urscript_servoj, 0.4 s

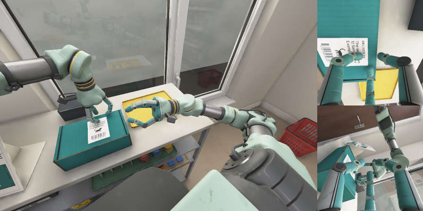R joints 19 66 -25 126 -29 38 127, 397 -151 993, 24 96 16, 64 -28 71, 30, tips 0 -23 147, 19 11 146, -20 12 146. L joints 109 -1 -107 70 -98 95 58, 542 -63 916, 7 -1 -100, 94 34 6, 40, tips 0 28 146, 24 -14 146, -24 -14 147. Torso joints 244. Base. Camera 93 -52 1288, 62 -44 -65, -59 -81 0
servoj([0.3259, 1.1454, -0.4439, 2.1935, -0.5052, 0.6563, 2.2123]) # right
rq_move(201) # right
set_thumb([0.000, -0.023, 0.147]) # right
set_index([0.019, 0.011, 0.146]) # right
set_middle([-0.020, 0.012, 0.146]) # right
servoj([1.9108, -0.0098, -1.8621, 1.2302, -1.7044, 1.6557, 1.0117]) # left
rq_move(184) # left
set_thumb([0.000, 0.028, 0.146]) # left
set_index([0.024, -0.014, 0.146]) # left
set_middle([-0.024, -0.014, 0.147]) # left
set_torso([0.244])
set_base([0.000, 0.000, 0.0000])

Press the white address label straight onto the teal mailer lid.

servoj([0.3244, 1.1458, -0.4428, 2.1959, -0.5040, 0.6549, 2.2122]) # right
set_index([0.019, 0.012, 0.146]) # right
servoj([1.9268, 0.0006, -1.8570, 1.2404, -1.6960, 1.6676, 1.0048]) # left
rq_move(182) # left
set_index([0.025, -0.014, 0.148]) # left
